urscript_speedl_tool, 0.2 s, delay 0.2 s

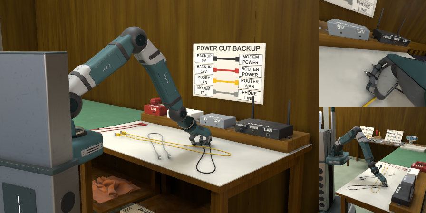R 181 458 1573, -1 91 42, 99 -5 12, 0, tips 18 36 104, 19 57 108, 6 45 63. Base. Camera 453, 0 17 99, 100 1 0

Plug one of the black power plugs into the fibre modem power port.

speedl(in_tool([0.007, 0.002, 0.000, -0.26, 0.62, 0.33]), a=5)
rq_move(254)
set_thumb([0.000, 0.000, 0.000])
set_index([0.000, 0.000, 0.000])
set_middle([0.000, 0.000, 0.000])
set_base([0.000, 0.000, 0.00])
